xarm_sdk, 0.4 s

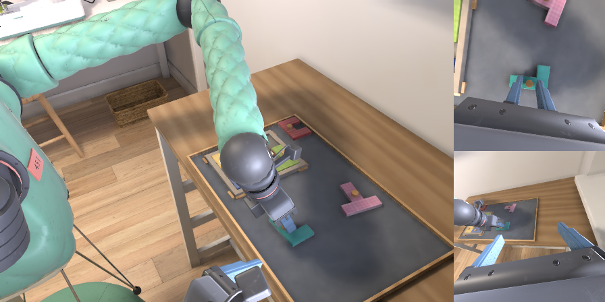R 433 -570 1001, 80 28 -52, 30 -95 -6, 110. L 574 -311 806, 35 1 -94, 3 -100 0, 28. Camera 297 -813 1460, 25 74 -63, 91 -40 -9
right.set_servo_cartesian([432.7, -570.2, 1000.5, -173.9, -58.3, 12.3])
right.set_gripper_position(850)
left.set_servo_cartesian([574.4, -310.6, 806.0, 179.7, -20.3, 1.7])
left.set_gripper_position(215)

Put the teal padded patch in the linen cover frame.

right.set_servo_cartesian([432.6, -570.9, 1000.2, -173.8, -58.3, 12.2])
left.set_servo_cartesian([574.6, -311.1, 800.7, 179.6, -20.3, 1.8])
